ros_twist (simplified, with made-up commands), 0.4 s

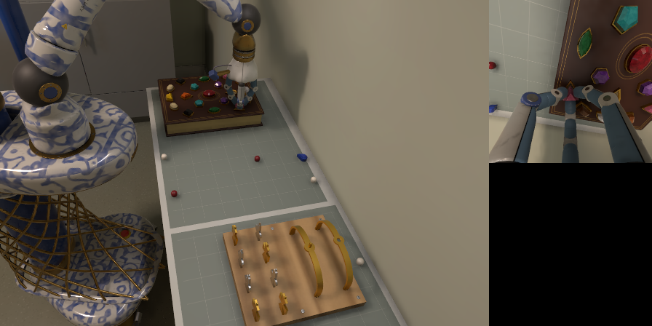R 505 215 79, 0 0 -100, -7 100 0, 11, tips 0 -13 146, 12 7 147, -11 6 147. Base. Camera 545 -653 711, -1 70 -72, 99 8 7

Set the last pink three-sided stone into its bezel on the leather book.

twist: {linear: {x: 0.001, y: -0.001, z: -0.016}, angular: {x: 0.00, y: 0.00, z: -0.02}}
gripper: {position: 0.000}
thumb: {thumb_x: 0.000, thumb_y: 0.000, thumb_z: 0.000}
index: {index_x: 0.000, index_y: 0.000, index_z: 0.000}
middle: {middle_x: 0.000, middle_y: 0.000, middle_z: 0.000}
cmd_vel: {linear: {x: 0.000, y: 0.000}, angular: {z: 0.000}}
